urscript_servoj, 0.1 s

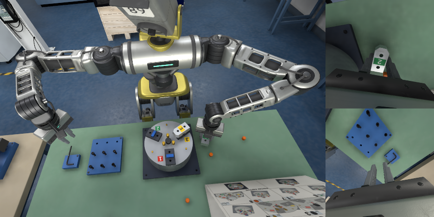R joints 80 98 -71 126 -84 96 -30, 289 -401 182, -1 0 -100, 86 -52 0, 20. L joints 92 50 -119 136 -110 70 67, 279 172 30, 0 0 -100, 38 93 0, 35. Torso joints 394. Base. Camera 610 -21 757, -59 0 -81, 9 99 -6
servoj([1.3892, 1.7094, -1.2441, 2.1976, -1.4628, 1.6798, -0.5305]) # right
rq_move(209) # right
servoj([1.6017, 0.8778, -2.0854, 2.3681, -1.9217, 1.2195, 1.1612]) # left
rq_move(174) # left
set_torso([0.394])
set_base([0.000, 0.000, 0.0000])

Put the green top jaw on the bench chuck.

servoj([1.3879, 1.7107, -1.2459, 2.1981, -1.4641, 1.6768, -0.5316]) # right
servoj([1.7047, 0.8921, -2.0452, 2.4131, -1.7956, 1.2629, 1.1319]) # left
rq_move(198) # left
set_base([0.000, 0.000, -0.0002])
